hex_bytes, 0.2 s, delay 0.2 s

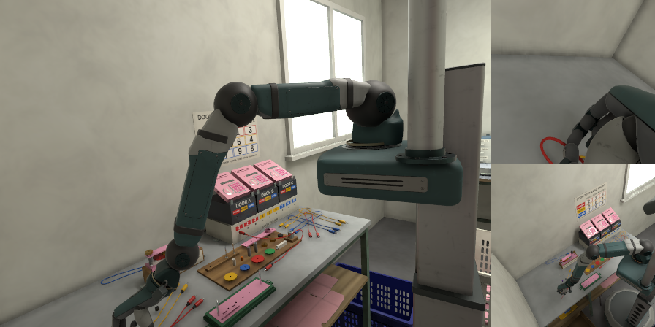R -306 478 496, -8 94 -33, -98 -2 17, 0, tips 18 38 105, 19 51 107, 7 44 67. Camera 527, -2 18 98, 99 10 0

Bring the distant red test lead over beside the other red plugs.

7907AE64983D7F4868FFF800800800800800800800800800
